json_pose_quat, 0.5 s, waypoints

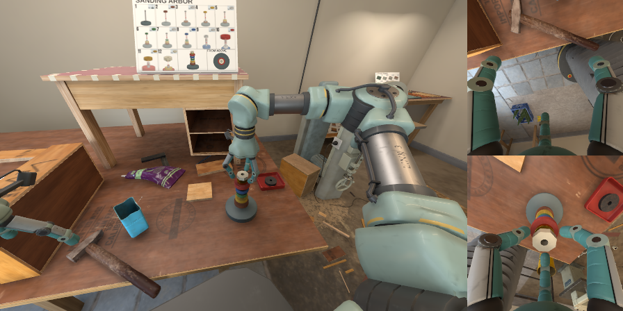R 471 -245 949, 0 0 -100, -31 -95 0, 55, tips 0 -36 147, 31 18 146, -31 18 146. L 398 269 986, 0 0 -100, 0 -100 0, 142, tips 0 82 147, 71 -41 147, -71 -41 147. Base. Head -25 33. Camera 106 -37 1300, 76 -35 -55, -42 -91 0
{"right": {"position": [0.471, -0.245, 0.949], "rotation": [0.002, 0.988, -0.157, -0.001], "gripper": 0.055, "thumb": [0.000, -0.036, 0.147], "index": [0.031, 0.018, 0.146], "middle": [-0.031, 0.018, 0.146]}, "left": {"position": [0.398, 0.269, 0.986], "rotation": [0.000, 1.000, 0.000, -0.001], "gripper": 0.142, "thumb": [0.000, 0.082, 0.147], "index": [0.071, -0.041, 0.147], "middle": [-0.071, -0.041, 0.147]}, "base": [0.000, 0.000, 0.000], "head": [-0.436, 0.577]}

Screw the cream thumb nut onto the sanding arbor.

{"right": {"rotation": [0.000, 0.889, 0.459, 0.000], "thumb": [0.000, -0.035, 0.146]}}
